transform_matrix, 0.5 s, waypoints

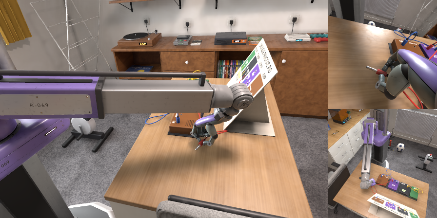R 590 364 20, 3 -31 -95, -94 31 -13, 0, tips 18 36 105, 19 57 102, 7 32 74, -8 28 68, -17 30 58. Base. Camera 743 -186 550, -40 74 -54, 90 42 -9
matrix: -0.333 -0.943 0.027 0.590 -0.900 0.309 -0.307 0.364 0.281 -0.127 -0.951 0.020; gripper: 0.000; thumb: 0.018 0.036 0.105; index: 0.019 0.057 0.102; middle: 0.007 0.032 0.074; ring: -0.008 0.028 0.068; little: -0.017 0.030 0.058
base: 0.000 0.000 0.000

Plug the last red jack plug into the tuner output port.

matrix: -0.379 -0.900 0.213 0.577 -0.922 0.386 -0.011 0.389 -0.072 -0.201 -0.977 0.074; thumb: 0.018 0.048 0.097; index: 0.021 0.047 0.097; middle: 0.007 0.032 0.070; ring: -0.008 0.028 0.063; little: -0.017 0.031 0.056
